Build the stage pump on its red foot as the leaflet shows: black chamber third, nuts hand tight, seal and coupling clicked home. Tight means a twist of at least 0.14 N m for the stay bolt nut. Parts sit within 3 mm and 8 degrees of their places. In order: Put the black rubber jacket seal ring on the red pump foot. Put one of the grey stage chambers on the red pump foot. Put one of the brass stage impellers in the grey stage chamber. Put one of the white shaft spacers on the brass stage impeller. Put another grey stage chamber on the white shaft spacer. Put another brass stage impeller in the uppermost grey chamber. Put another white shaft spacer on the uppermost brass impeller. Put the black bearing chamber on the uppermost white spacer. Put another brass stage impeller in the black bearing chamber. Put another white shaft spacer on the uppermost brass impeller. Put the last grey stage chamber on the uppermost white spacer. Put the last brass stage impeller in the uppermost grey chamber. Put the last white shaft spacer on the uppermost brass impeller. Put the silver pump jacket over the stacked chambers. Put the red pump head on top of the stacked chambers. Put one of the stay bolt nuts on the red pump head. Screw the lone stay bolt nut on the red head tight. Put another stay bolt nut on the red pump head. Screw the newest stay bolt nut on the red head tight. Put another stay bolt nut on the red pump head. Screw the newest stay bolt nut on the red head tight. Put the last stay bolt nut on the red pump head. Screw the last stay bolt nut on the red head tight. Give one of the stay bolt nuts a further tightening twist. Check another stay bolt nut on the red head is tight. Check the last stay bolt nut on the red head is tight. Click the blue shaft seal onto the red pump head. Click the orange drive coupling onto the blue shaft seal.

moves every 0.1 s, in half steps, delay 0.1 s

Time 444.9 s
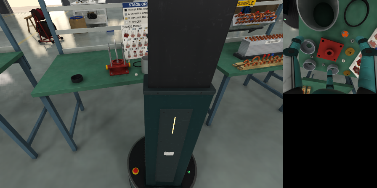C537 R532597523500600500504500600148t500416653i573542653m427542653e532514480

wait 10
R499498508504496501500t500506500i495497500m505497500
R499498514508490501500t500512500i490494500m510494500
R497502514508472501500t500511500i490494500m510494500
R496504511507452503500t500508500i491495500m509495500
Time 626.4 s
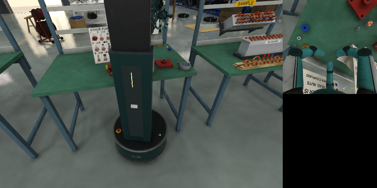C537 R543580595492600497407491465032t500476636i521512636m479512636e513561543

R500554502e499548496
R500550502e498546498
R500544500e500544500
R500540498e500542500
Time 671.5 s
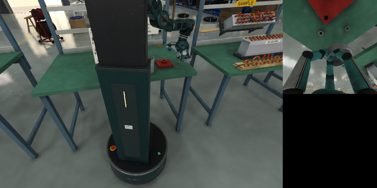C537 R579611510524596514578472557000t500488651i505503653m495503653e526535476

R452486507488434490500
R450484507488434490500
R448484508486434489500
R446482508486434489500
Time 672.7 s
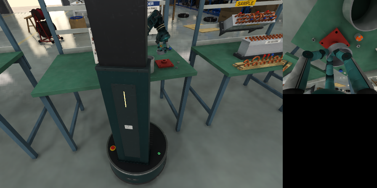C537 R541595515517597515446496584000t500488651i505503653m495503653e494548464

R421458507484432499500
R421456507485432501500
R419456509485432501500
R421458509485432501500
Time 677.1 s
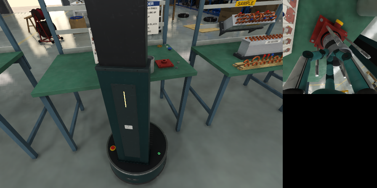C537 R450590522503597476518476405000t500488651i505503653m495503653e480548463

hold
Rt500498498
R500502500500500500500t500494498
Rt500493498
Rt500493499
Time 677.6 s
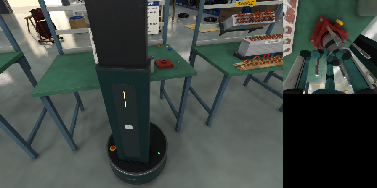C537 R450590522503597476518476405002t500484649i505503653m495503653e480548463

R500500500t500490500
Rt500487502
hold
hold
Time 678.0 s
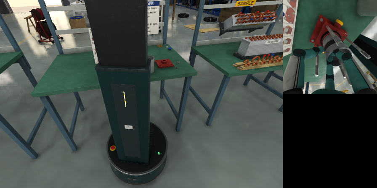C537 R450590522503597476518476405011t500470650i505503653m495503653e480548463

hold
hold
R501494494
R502484490
R501460492t500499501
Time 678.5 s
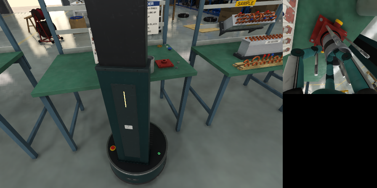C537 R450589522503597476518476405013t500467651i505503653m495503653e481548462

R501434496
R500414500t500498501
R500410500
R500428500
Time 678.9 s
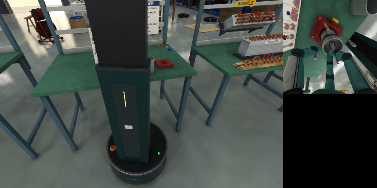C537 R451574521503597477518477404014t500466652i505503653m495503653e479547465

R500452500
R500476500
hold
hold
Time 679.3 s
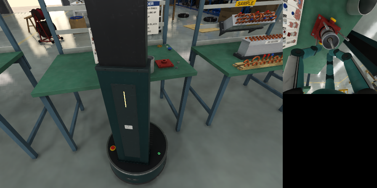C537 R451566521503597477518476404014t500465652i505503653m495503653e476546471

hold
Rt500497501i482490487m518490487
Rt500485504i500500499m501500499
Rt500469504i535520507m466520507
Rt500460500i560535503m439535502
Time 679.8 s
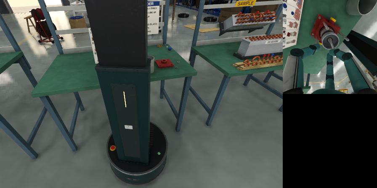C537 R451566521503597476518476405025t500455655i507504653m493504654e476546471

Rt500470497i561535498m440535498
Rt500484496m461522492
Rt500492498i517510494
Rt500496499
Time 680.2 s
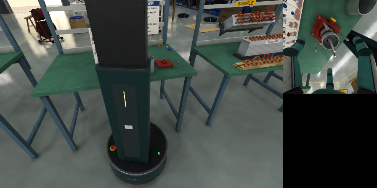C537 R451566521503597476518476405146t500419653i570540655m430541654e476546471

Ri502501498m498501499
Rt500498499
R505496505500504500500t500511500i495497500m505497500
R514490511500510498500t500513500i490494500m510494500
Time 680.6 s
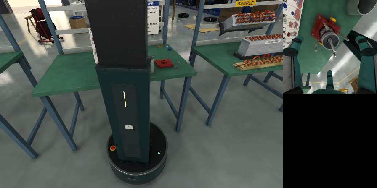C537 R451566521503597476518476405148t500415652i573542653m427542653e476546471

R532486524500520498500t500511500i490494500m510494500
R557484541502532498500t500507499i491495499m509495499
R580484560504542499500t500505500i491495500m509495500
R594486573508546501500t500504500i490494500m510494500
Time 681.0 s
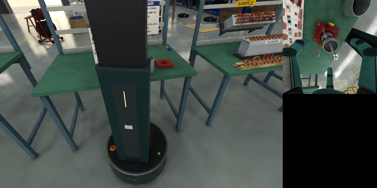C537 R459563527500597477500477403122t500431653i560534653m440535653e477545475

R601490578509546504500t500505500i490494500m510494500
R605492581509544506500t500507500i490494500m510494500
R605492581509542506500t500508500i490494500m510494500
R603492581511540506500t500508500i490494500m510494500
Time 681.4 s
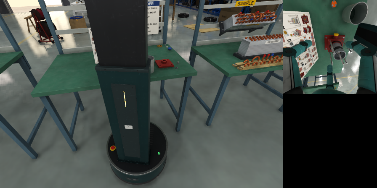C537 R481561544489598484469482407098t500438653i547527653m452528653e484542484

R599494578509538508500t500508500i490494495m510494496
R592494571509536508500t500508500i490494490m510494491
R573496557507528505500t500508500i490494486m510494487
R547496540506520503500t500511496i490494489m510494488
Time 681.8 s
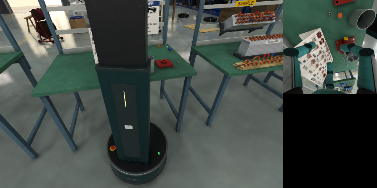C537 R501559559480598494446484418069t500449653i533519645m466520646e493537493

R525498521504510503500t500512492i490494494m510494493
R509498508502504500500t500511489i495497498m508496497
Rt500512488i497498499m503498499
Rt500511492i498499500m502499500
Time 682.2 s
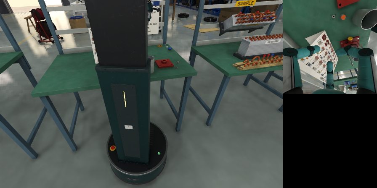C537 R506559563479598497440484421043t500464643i523514637m477513637e496535496

Rt500508496i498499500m501499500
Rt500506499
Rt500495503i496498498m504498498 B502500500
R500500500t500492502i499500500m501500500 B511500500
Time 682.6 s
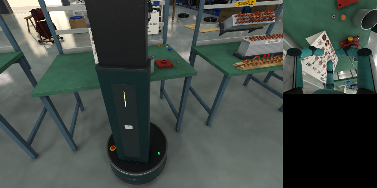C537 R506559563479598497440485421034t500474637i521512637m479512637e496535496

Rt500500499 B526500500
Rt500507497 B541500500
Rt500507498 B552500500
B558500500
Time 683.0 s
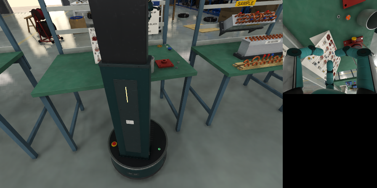C537 R508558574479598498440485421033t500474637i521512637m479512637e498535506

B560500500
B557500500
B549500500
B538500500
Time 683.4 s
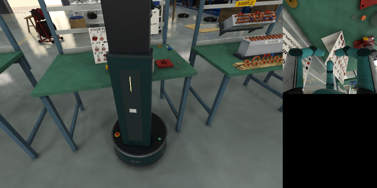C537 R512559600479598497440484421031t500476636i521512637m479512637e502535530

B524500500
hold
hold
hold
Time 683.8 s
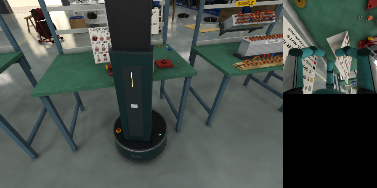C537 R513559609479598496440484421031t500476636i521512637m479512637e503535541

hold
hold
hold
hold
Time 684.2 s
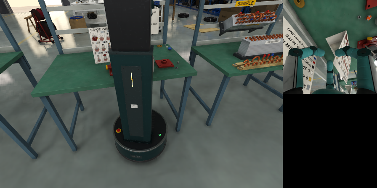C537 R513559607479598497440485421031t500476636i521512637m479512637e503535541

R500506500e500506500
R499514496e500516500
R499524496e500526500
R500532500e500534500
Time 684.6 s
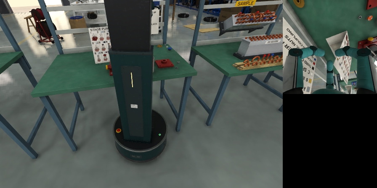C537 R513561608479598497440485421031t500476636i521512637m479512637e503536541

R502542502e500540500
R502552502e500544498
R500552500e499546496
R498548498e498544498
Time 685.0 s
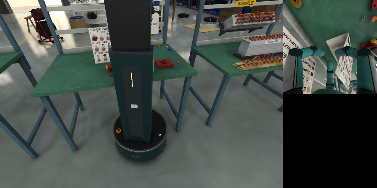C537 R513571608479598497440484421031t500476636i521512637m479512637e503545541

R498542498e500542498
R500540500e500540500
R502540502e500540500
R502540502e500540502
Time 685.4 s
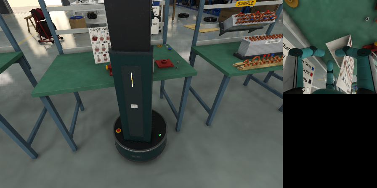C537 R513580608479598497440485421031t500476636i521512637m479512637e503554540

R500542500e500542500
R498540498e500542500
R498538498e500542500
R500542500e500542500
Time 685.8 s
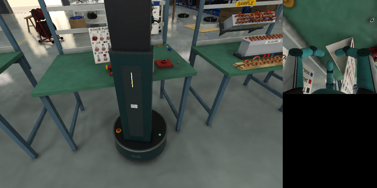C537 R513589608479598497440485421031t500476636i521512637m479512637e503562540

R500542502e500542500
R500544500e500542500
R500540500e500542500
R500540500e500542500
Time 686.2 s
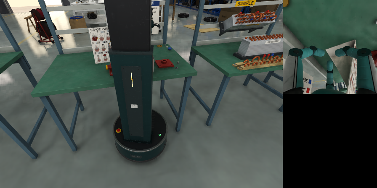C537 R513598608479598497440485421031t500476636i521512637m479512637e503571540

R500542500e500542500
R500542500e500542500
R500540500e500542500
R500540500e500542500
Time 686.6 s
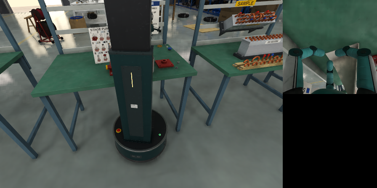C537 R513607608479598497440485421031t500476636i521512637m479512637e503580540

R500542500e500542500
R500542500e500542500
R500540500e500542500
R500538500e500540502
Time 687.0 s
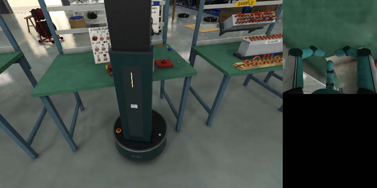C537 R513615608479598497440485421031t500476636i521512637m479512637e503589540

R500534500e501540504
R500524500e501534504
R500514500e502520502
hold
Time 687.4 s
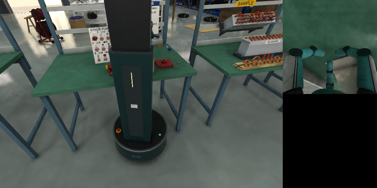C537 R513622608479598497440485421031t500476636i521512637m479512637e503597541

hold
R513502509500504498500
R528502522501508496500
R553498545503516493500
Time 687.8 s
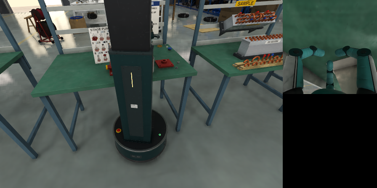C537 R514622609480598497439485422031t500476636i521512637m479512637e503598541

R574496563506524489500
R590496574509528485500
R597496580509528485500
R593494579511526486500
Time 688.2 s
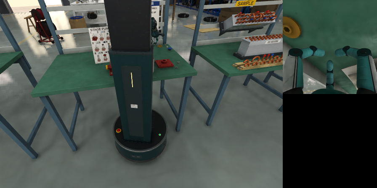C537 R531621622488599504426493434031t500476636i521512637m479512637e508591549

R587494576511520486500
R569496566509504485500
R548496558505488487500
R528502544504482491500
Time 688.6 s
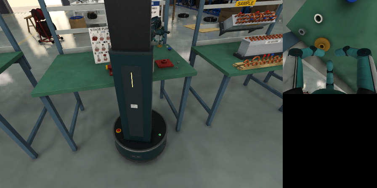C537 R548620637497599510420504440031t500476636i521512637m479512637e515579559

R515504529503482493500
R506504513501488494500
R501502504
hold
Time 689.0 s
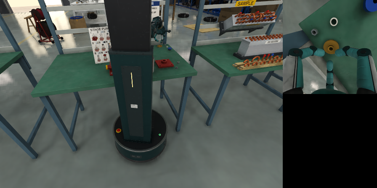C537 R551621642501600510427507432031t500476636i521512637m479512637e517574563

hold
R500510500502512502500
R500522500502526502500
R500534502501536504500
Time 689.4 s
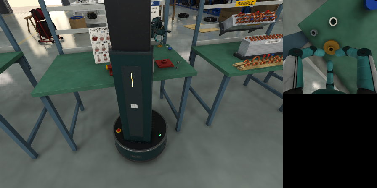C537 R551622642500599511423507436031t500476636i521512637m479512637e517574563

R498538502499540504500
R498536500500528502500
R498528500
R500516500
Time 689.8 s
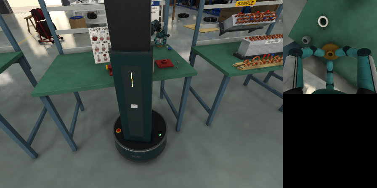C537 R551630642501599511411505455031t500476636i521512637m479512637e515570565

hold
R500502500
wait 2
Ri501501500
Rt500504500i496498500m505497500
hold
Rt500504500i496498500m505497500
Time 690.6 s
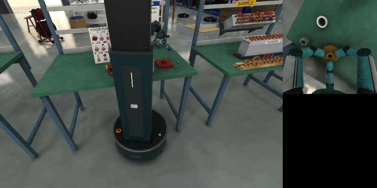C537 R551631643501599511411506455030t500477636i520512636m480511637e515570566

Rt500504500i496498500m505497500
Rt500504500i496498500m505497500
Rt500504500i496498500m501500499
Rt500499500i499500500m501499499
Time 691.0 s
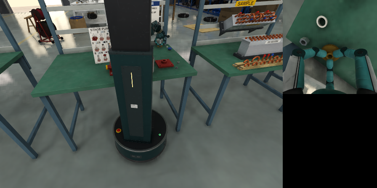C537 R551631643501599511411506455018t500482637i515509636m486508637e515570565

Rt500502498i496498497m506497496
Rt500505496i493496495m509495494
Rm509495494
Ri493496495
Ri492496495
